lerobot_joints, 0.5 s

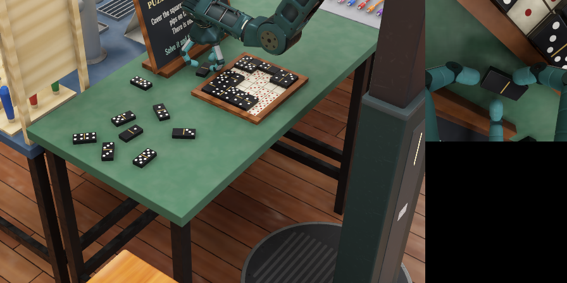R joints -1 20 76 -36 -88 -103, 506 -51 11, -1 5 -100, -22 97 5, 46, tips 0 -31 136, 27 16 136, -27 16 137. Torso joints 726. Base. Camera -582 1295 1168, 48 -60 -64, -79 -62 0
{"j1.pos": -0.8, "j2.pos": 20.0, "j3.pos": 76.3, "j4.pos": -36.0, "j5.pos": -87.9, "j6.pos": -103.4, "grip.pos": 31, "thumb_x.pos": 0.0, "thumb_y.pos": -31.2, "thumb_z.pos": 136.4, "index_x.pos": 27.2, "index_y.pos": 15.7, "index_z.pos": 136.2, "middle_x.pos": -27.4, "middle_y.pos": 15.8, "middle_z.pos": 137.0, "t1.pos": 726.0, "forward.pos": 0.0, "left.pos": 0.0, "turn_left.pos": 0.0}

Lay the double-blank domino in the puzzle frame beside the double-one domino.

{"j1.pos": -0.7, "j2.pos": 19.8, "j3.pos": 76.1, "j4.pos": -36.0, "j5.pos": -87.6, "j6.pos": -103.3, "grip.pos": 31, "thumb_x.pos": 0.0, "thumb_y.pos": -31.3, "thumb_z.pos": 136.4, "index_x.pos": 28.0, "index_y.pos": 15.7, "index_z.pos": 136.3, "middle_x.pos": -28.0, "middle_y.pos": 16.2, "middle_z.pos": 136.6, "t1.pos": 726.0, "forward.pos": 0.1, "left.pos": 0.0, "turn_left.pos": 0.0}
